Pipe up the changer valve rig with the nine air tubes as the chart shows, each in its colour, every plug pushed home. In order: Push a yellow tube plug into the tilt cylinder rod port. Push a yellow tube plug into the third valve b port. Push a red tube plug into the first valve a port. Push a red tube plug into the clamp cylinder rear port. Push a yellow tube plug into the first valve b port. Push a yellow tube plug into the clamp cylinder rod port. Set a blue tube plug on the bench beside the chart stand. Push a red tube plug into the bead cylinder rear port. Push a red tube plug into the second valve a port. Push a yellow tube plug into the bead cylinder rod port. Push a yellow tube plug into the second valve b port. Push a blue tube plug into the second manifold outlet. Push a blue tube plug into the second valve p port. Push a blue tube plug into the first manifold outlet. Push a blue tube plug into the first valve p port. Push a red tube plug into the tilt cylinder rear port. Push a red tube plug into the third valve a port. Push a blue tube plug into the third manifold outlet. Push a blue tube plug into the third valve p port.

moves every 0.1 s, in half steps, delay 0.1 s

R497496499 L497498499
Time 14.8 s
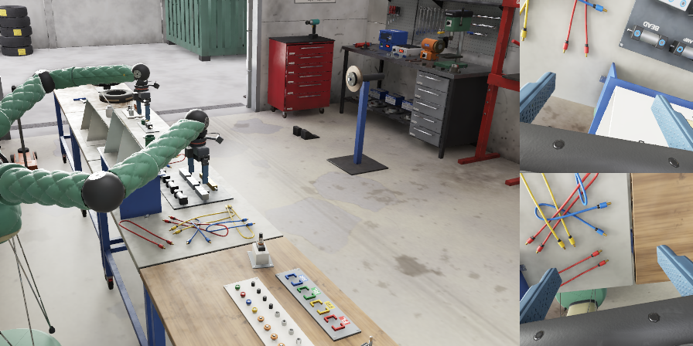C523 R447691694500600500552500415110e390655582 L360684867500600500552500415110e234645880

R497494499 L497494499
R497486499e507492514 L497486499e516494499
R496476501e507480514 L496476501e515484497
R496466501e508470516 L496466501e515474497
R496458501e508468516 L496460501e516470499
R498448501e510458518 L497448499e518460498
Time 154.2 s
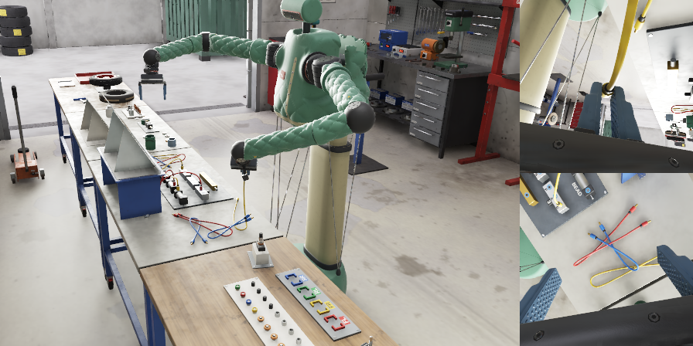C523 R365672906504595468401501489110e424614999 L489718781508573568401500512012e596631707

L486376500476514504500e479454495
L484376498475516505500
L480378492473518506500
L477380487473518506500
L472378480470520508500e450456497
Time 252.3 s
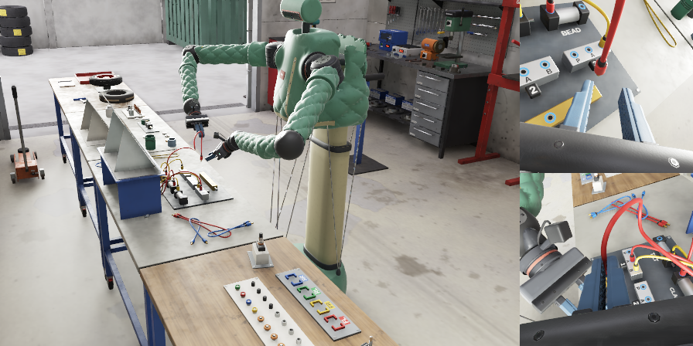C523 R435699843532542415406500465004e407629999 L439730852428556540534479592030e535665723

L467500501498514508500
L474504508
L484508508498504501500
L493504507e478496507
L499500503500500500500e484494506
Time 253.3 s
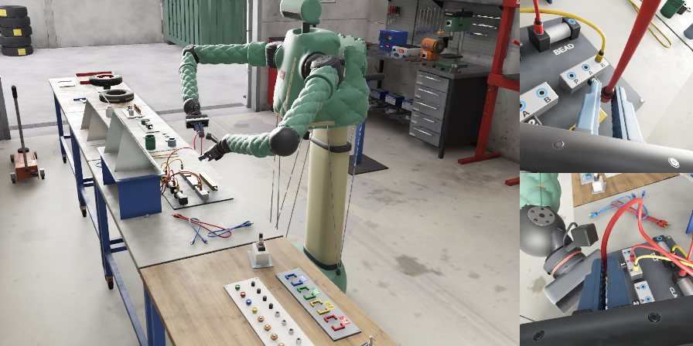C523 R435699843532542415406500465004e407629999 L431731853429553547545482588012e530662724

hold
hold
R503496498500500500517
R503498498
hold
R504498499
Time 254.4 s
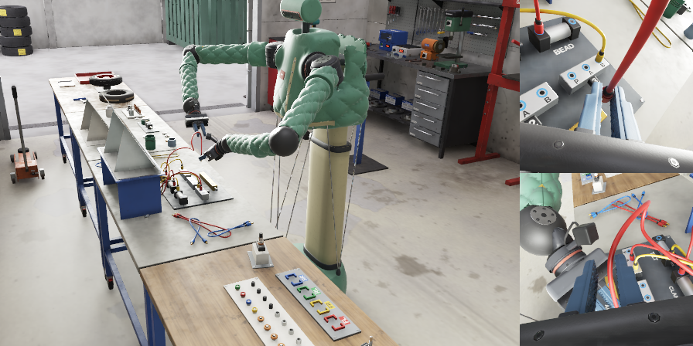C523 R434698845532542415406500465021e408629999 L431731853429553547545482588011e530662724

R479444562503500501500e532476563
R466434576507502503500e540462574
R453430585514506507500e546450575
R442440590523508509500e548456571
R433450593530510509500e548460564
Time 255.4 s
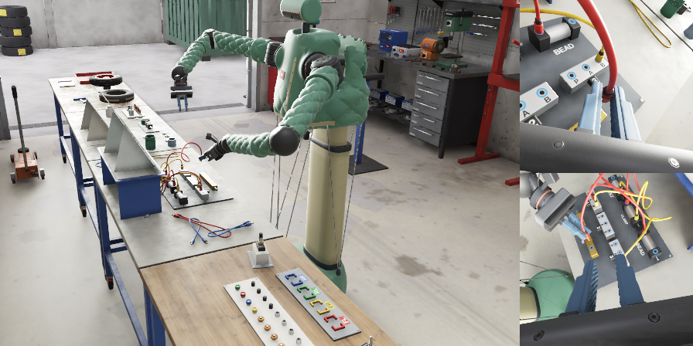C523 R405681890515574434402501478021e432611999 L431731853429553547545482588011e530662724

R420532607539512508500e511494509
R427540602538512506500e505496504
R435544590535512505500e496498493
R443546580529510504500e489498488
R455544562524508503500
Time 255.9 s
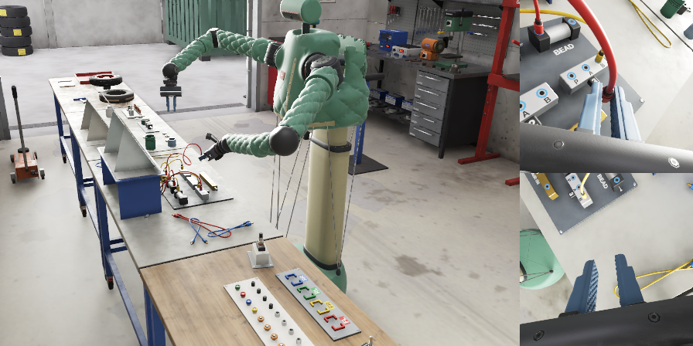C523 R385691916505591459401500489021e438610999 L431732853429553547545483588011e530662724

R470530542517504503500
R489516519508502502500
hold
hold
hold
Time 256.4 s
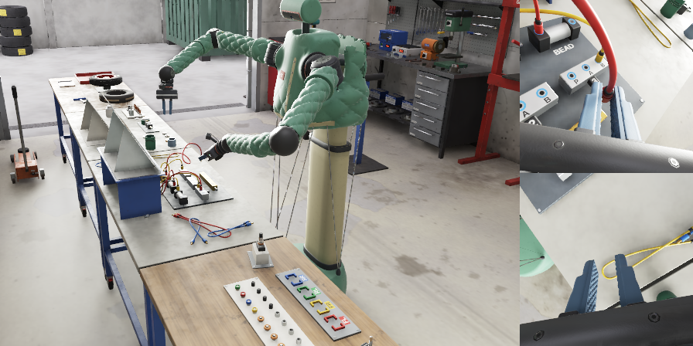C523 R380697923503594467400500492021e437611999 L431731853429553547545482588011e530662724

hold
R503496498
R504496495
R506496494
R505496497
hold
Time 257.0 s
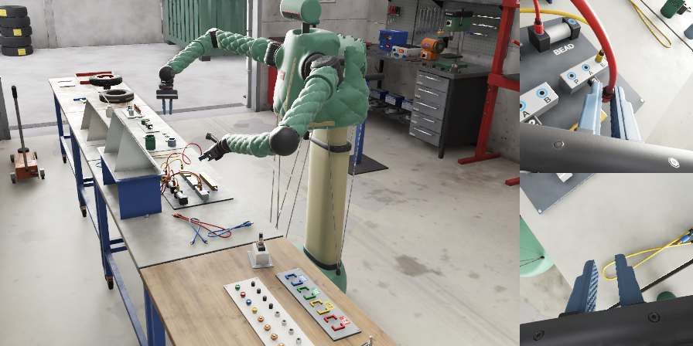C523 R380697923503595467400500492021e437611999 L431731853429553547545482588011e530662724

hold
L503472498499498498500
L503446498499496496500
L507422496496490486500e457412493
L510412493492484474500e435380500
L509408489487476463500e419356509
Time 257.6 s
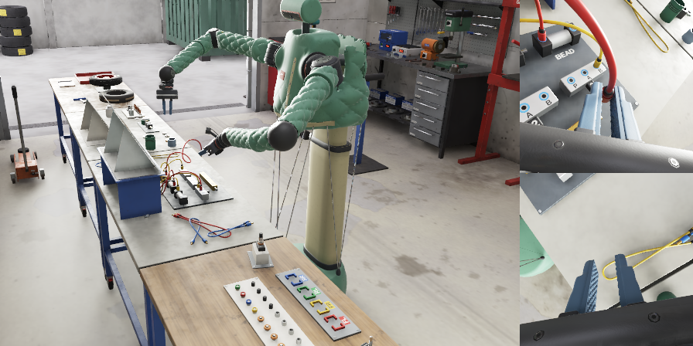C523 R380697923503595467400500492021e437610999 L432720852431558542539481590011e523647722

L506418484486472454500e417352520
L492442474486470451500e420364532
L474468462487470448500e426382537
L458494451489470447500
L447504449490472446500
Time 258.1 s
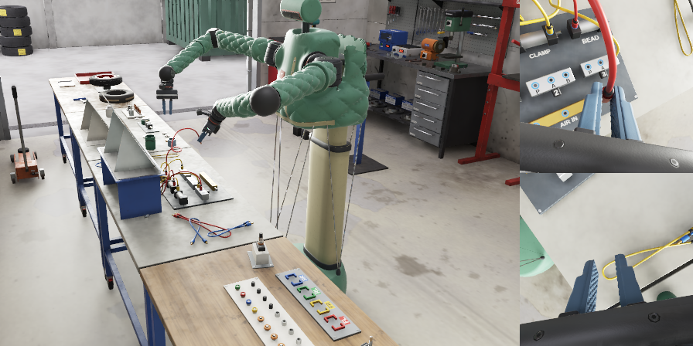C523 R380697923503594467400500492021e437610999 L430706847449584522511482598011e509620727

L444510449493472447500
L446508452494474448500e440472547
L444508453497476449500e440494550
L442502453499476448500e439508553
L439504452500478454500e443528551
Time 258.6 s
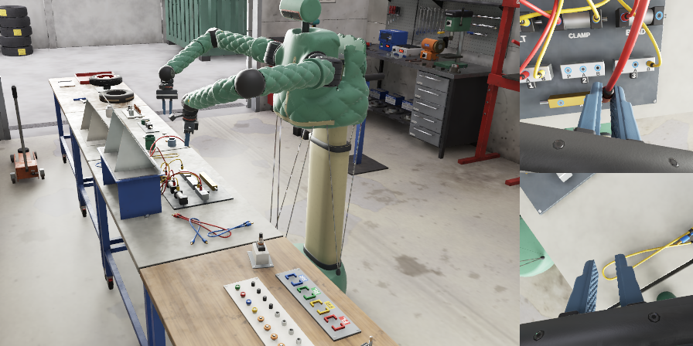C523 R380697923503595467400500492021e437610999 L414709834490599508481490598011e495609738

L433498451501482458500e442530553
L437504453503486464500
L452518460502488474500
L488540475497494492500
L524564489492498510500e498526504
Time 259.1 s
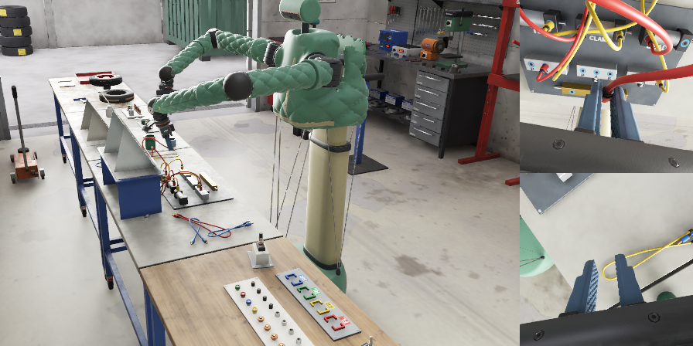C523 R380697923503595467400500492021e437611999 L398711823524597511464498593011e484615748

L557582503487504528500
L569584509486506536500
L565572514483506543500
L553552515484506547500
L543534517482506553500
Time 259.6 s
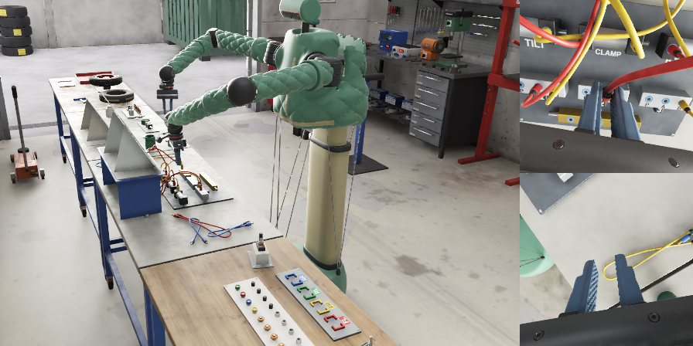C523 R380696923503595467400500492021e437610999 L409730823502600500466501594011e489618743

L538524518482506556500
L534516518483506557500e507530496
L533514517483506557500
L530516516484504554500
L524522515486504551500e505582504
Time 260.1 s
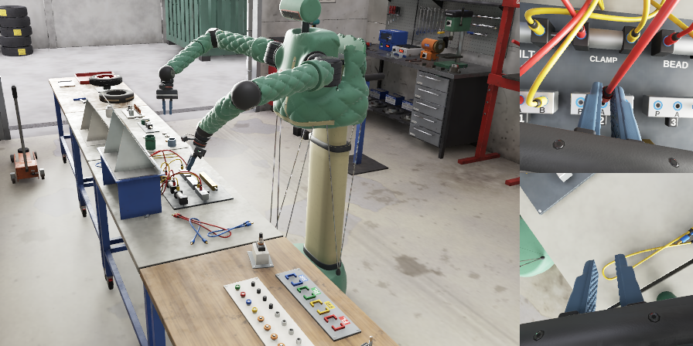C523 R380697923503594467400500492021e437610999 L419737828455588486471500596011e493623739

L514524507489502541500e501572509
L508526504491502530500e499560510
L503514501495500518500e497534509
Le496516508
hold
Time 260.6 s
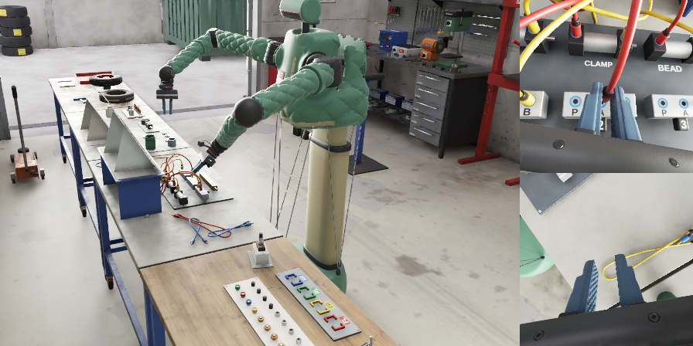C523 R380697923503594467400500492021e437610999 L422743830430569480473500596011e495638740

hold
hold
L502498499
hold
hold
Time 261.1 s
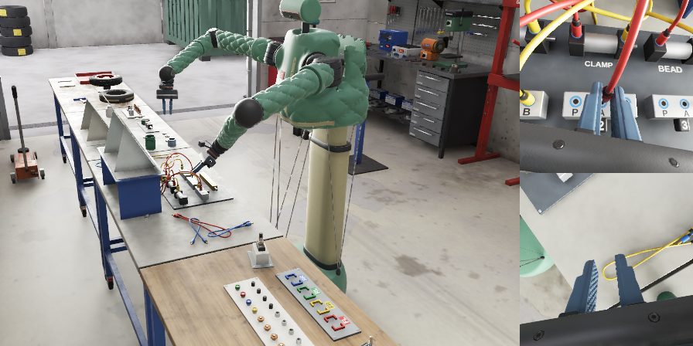C523 R380697923503594467400500492021e437610999 L422744830430568480472500596011e495639740

hold
hold
hold
hold
hold
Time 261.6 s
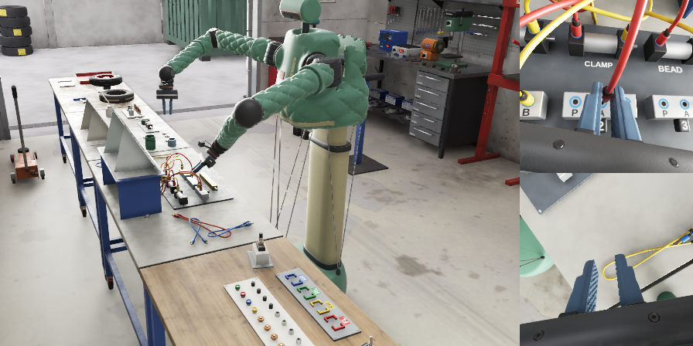C523 R380697923503594467400500492021e437610999 L422744830430568480472500596011e495639740

L502506499
L502514499501500497500
L503514501
L502506499
L503508498
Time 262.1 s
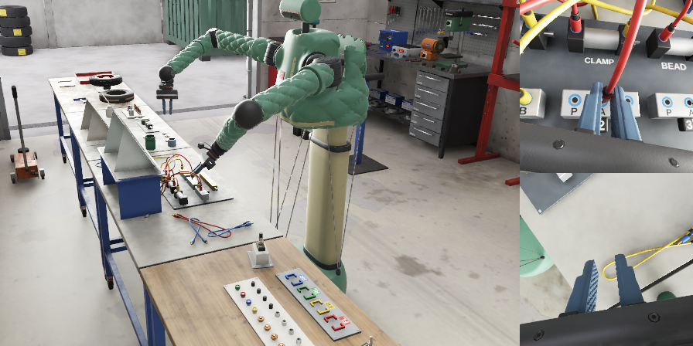C523 R380697923503595467400500492021e437610999 L422746830431569480472500596011e495640740

L503512498
L504510499
hold
hold
L502502499
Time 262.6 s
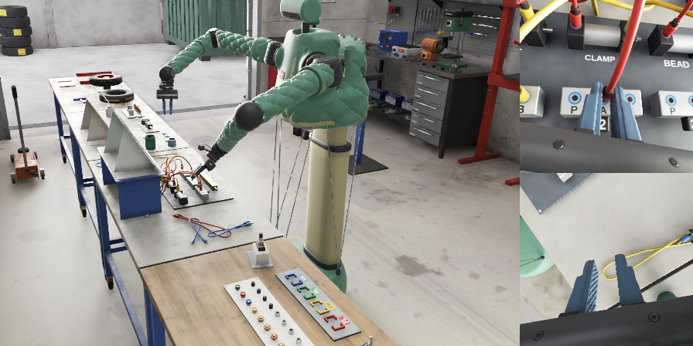C523 R380697923503594467400500492021e437610999 L422748830431569480472500596011e495642740

hold
L502504499
L502512499e491504508
L502522499502500499500e491510511
L499534498502500496500e497524509
L499542498e506542506
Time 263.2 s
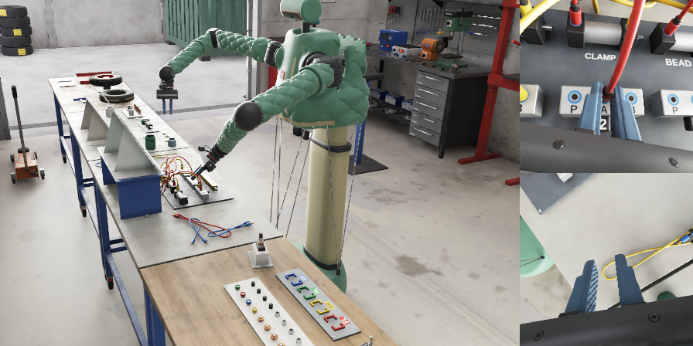C523 R380696923503594467400500492021e437610999 L422750830430569480472500596011e495643741

L499536498e506538506
L501530497e505528504
L501514497501502494500e511522498
L502500499501500497500
L502496499
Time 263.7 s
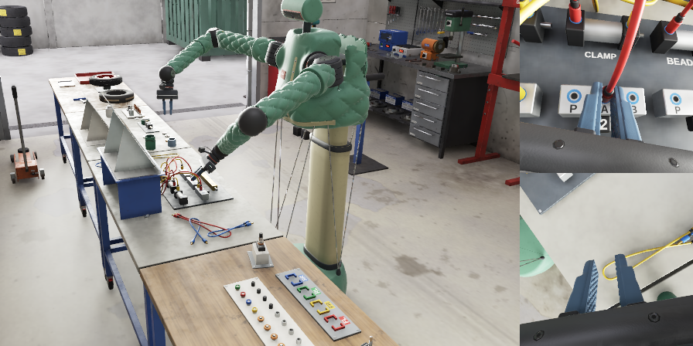C523 R380697923503595467400500492021e436610999 L422751830430569480473500596011e498648740

L502492499
hold
hold
hold
hold
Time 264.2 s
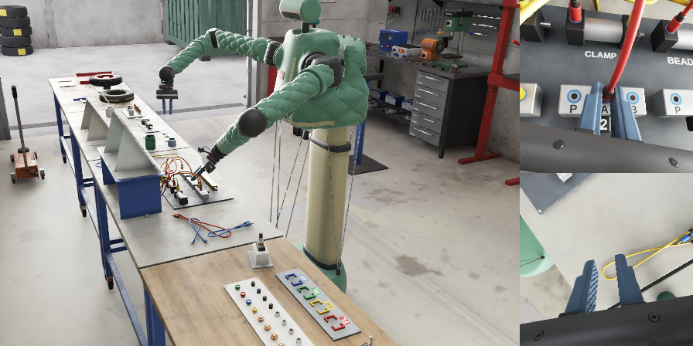C523 R380697923503594467400500492021e437610999 L422751830431570480472500596011e499648739

R493500500508488502505 L502492499498500501510
R481502501517476503500
R469504501522464504500 L504490499
R462504504526458507500 L513488501
R457504505528454510500 L522478504
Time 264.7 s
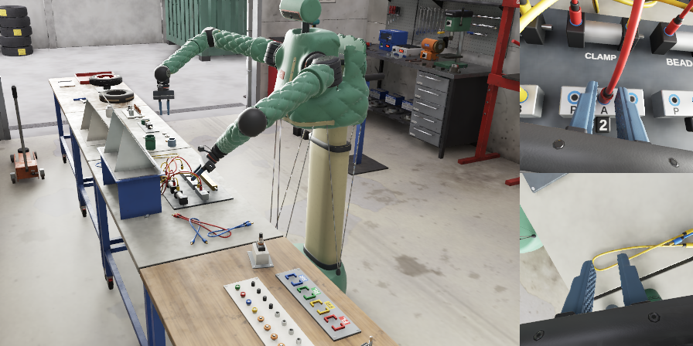C523 R375698923506598479404500473026e432608999 L422750830431569480472500596021e499648739

R457504505529452514500e447478432 L532462508e501484494
R456506506527452515500e451478434 L542438513500502500500e504468488
R455508504527452518500e456482438 L551418514502504499500e509458484
R457514505525454519500e462490444 L553402518502508496500e512438478
R461522502522454522500e467510455 L550392517503516493500e515420476
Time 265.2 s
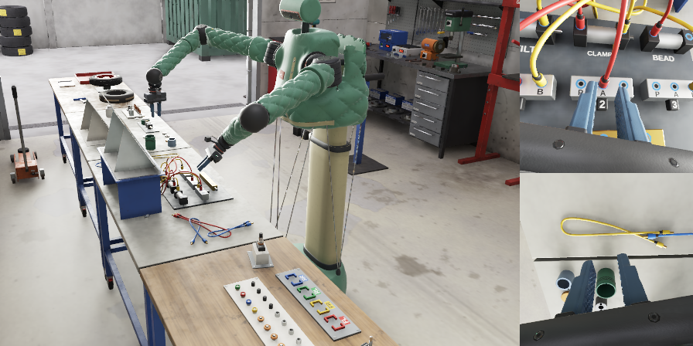C523 R363700924497600505424500436026e421603999 L431736833431570482474500597021e501642736

R462532501518454524500e474526465 L546392508501524490500e528402467
R464540500518452527500e476528468 L545398491501530487500e550390457
R463542498516452528500 L550424459502532484500e583394444
R464542497515452529500e484530480 L556446426500534483500e617398433
R465540495512454528500e492544491 L563466400500534483500e641408434
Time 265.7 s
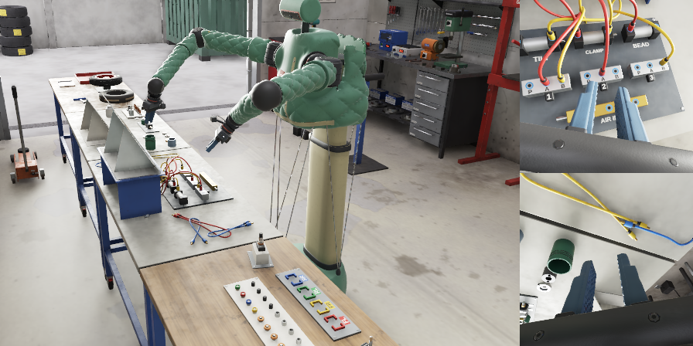C523 R352710925471595514457500410026e417606999 L443712829436577498497500600021e512617725

R467540493507454529500 L563474390499534484500e646408445
R464550497506454530500 L564478384499534484500e650414457
R466556496504456531500 L559480388497532485500e655448461
R468566495500456529500 L556480390497530485500e660484465
R473570492499458527500 L555484395496530486500e640492478
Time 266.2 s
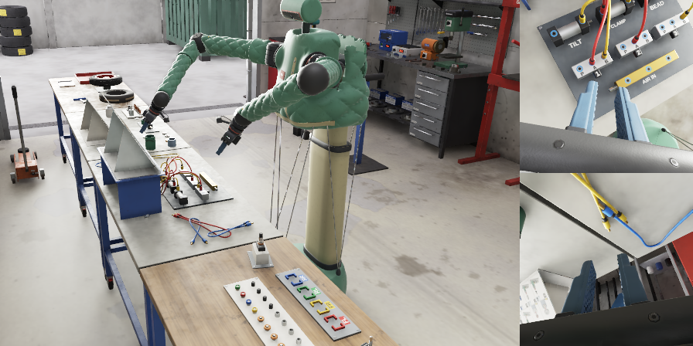C523 R343723923444583503496500400026e417615999 L459706802449585514527500596021e553597710

R474578493496460527500 L549484397495528489500e619490490
R473584492493460526500 L539484397495526489500e611512493
R476582492492460524500 L528482394495524489500e600538495
R480572492493464522500 L517482392495524489500e584556496
R488548496494476516500 L508480393493522490500e559558499
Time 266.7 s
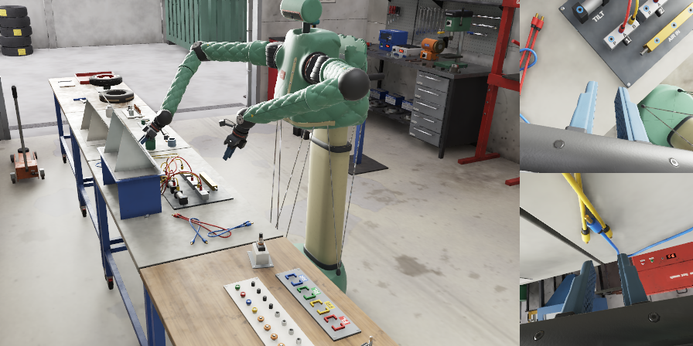C523 R335745921430567475534500406026e417629999 L468701772463590522550500587021e593604706

R496524501496488508500 L506482395494522492500e542552501
L505482396493520493500e527536501
L506482397493520493500e510514501
L504482406494518494500
L502484421495516496500
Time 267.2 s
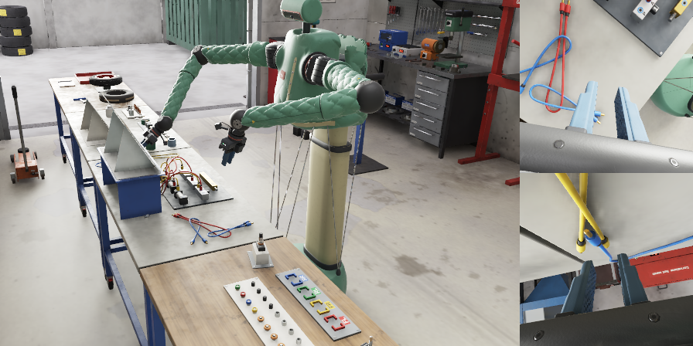C523 R334748920430565470539500408026e418633999 L469697748473593523564500577021e603612707

L502490446495510496500
L500494476
hold
L501496502500500500500
L502496503
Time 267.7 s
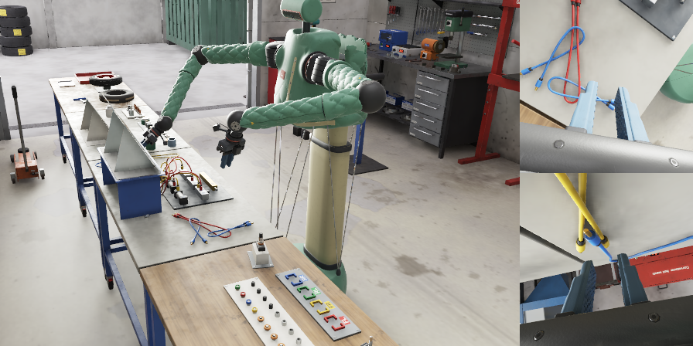C523 R334749920430565470539500408026e418633999 L469696738476594522568500573021e604612707

hold
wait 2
R499498503
R501498504
L502496503
hold
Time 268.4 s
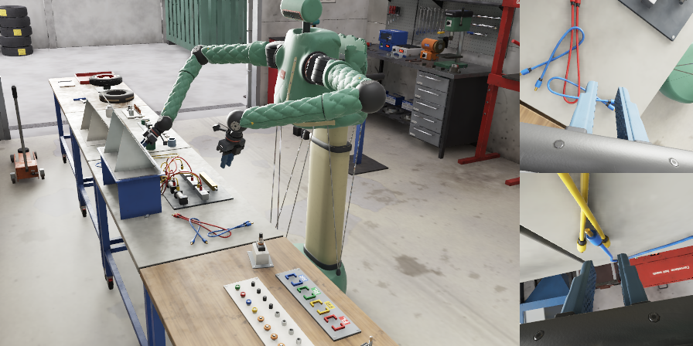C523 R334749921430565470539500408026e418633999 L469696738476594523568500573021e604612707

hold
R481504486500500500496
R461510471
R445514458
R441518455
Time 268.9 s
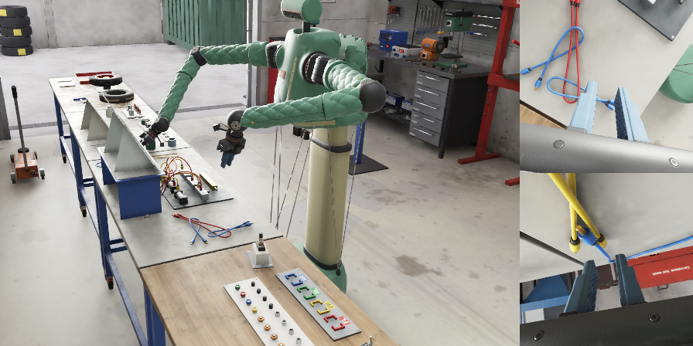C523 R329750917430565470539500408022e416633999 L469696738476594523568500573021e604612707

R440516454
R444516456500500500500
R456518467
R475524481
R489524495500500500500
